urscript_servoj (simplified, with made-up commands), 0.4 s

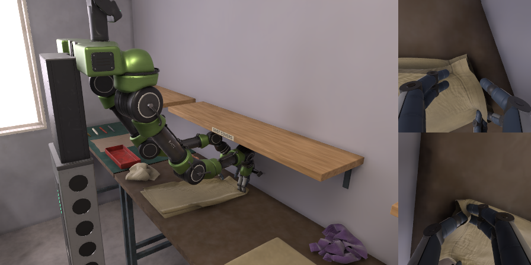R joints -12 29 62 16 -56 161, 675 -53 805, -7 6 -100, -88 -47 3, 0, tips 0 0 143, 12 12 144, -12 11 146. L joints -11 23 74 16 -56 157, 671 71 824, 6 -4 -100, 86 -51 7, 56, tips 0 37 145, 12 -36 147, -12 -36 147. Torso joints 628. Base. Camera -244 -1159 1607, 48 81 -33, 86 -51 0
right: servoj([-0.2181, 0.5073, 1.0882, 0.2824, -0.9755, 2.8154])
right: rq_move(255)
right: set_thumb([0.000, 0.000, 0.143])
right: set_index([0.012, 0.012, 0.144])
right: set_middle([-0.012, 0.011, 0.146])
left: servoj([-0.2004, 0.3973, 1.2971, 0.2846, -0.9690, 2.7360])
left: rq_move(141)
left: set_thumb([0.000, 0.037, 0.145])
left: set_index([0.012, -0.036, 0.147])
left: set_middle([-0.012, -0.036, 0.147])
set_torso([0.628])
set_base([0.000, 0.000, 0.0000])

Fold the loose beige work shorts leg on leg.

right: servoj([-0.2182, 0.5084, 1.0849, 0.2828, -0.9729, 2.8138])
right: rq_move(254)
right: set_thumb([0.000, 0.018, 0.131])
right: set_index([0.012, 0.002, 0.139])
right: set_middle([-0.012, -0.008, 0.138])
left: servoj([-0.1913, 0.3434, 1.3874, 0.3930, -0.9981, 2.4121])
left: set_thumb([0.000, 0.038, 0.145])
left: set_middle([-0.012, -0.037, 0.146])
